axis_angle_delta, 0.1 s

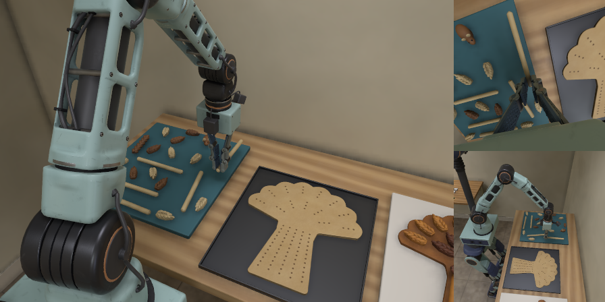R 506 40 78, 1 1 -100, -2 -100 -1, 12. Base. Camera -148 -301 674, 72 35 -60, 43 -90 -1

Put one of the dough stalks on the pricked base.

position: -3.7 -4.6 0.2; rotation: -0.08 0.14 0.99 0.5; gripper: 1.1
